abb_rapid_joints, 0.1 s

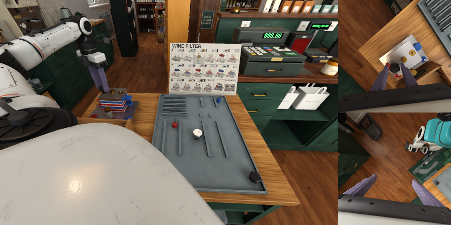R joints 169 54 -141 83 126 -115 17, 360 -421 419, 0 0 -100, 0 100 0, 128. L joints 83 107 -76 69 89 -97 164, 206 741 148, 0 0 -100, 36 -93 0, 45. Torso joints 389. Base. Head 54 41. Camera 120 68 506, 44 61 -66, 81 -59 0
T_ROB_R: MoveAbsJ [169.5,54.0,-141.2,83.0,125.9,-115.1,17.3], vmax, fine, tool0;
T_ROB_R: g_MoveTo 128.0;
T_ROB_L: MoveAbsJ [82.6,106.6,-75.6,69.2,89.3,-97.3,163.9], vmax, fine, tool0;
T_ROB_L: g_MoveTo 44.6;
Set_torso [389.3];
Set_base [0.0,0.0,0.0];
Set_head [54.0,41.3];

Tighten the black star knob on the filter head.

T_ROB_L: MoveAbsJ [82.4,106.5,-75.6,69.0,89.3,-97.3,166.4], vmax, fine, tool0;
T_ROB_L: g_MoveTo 0.0;
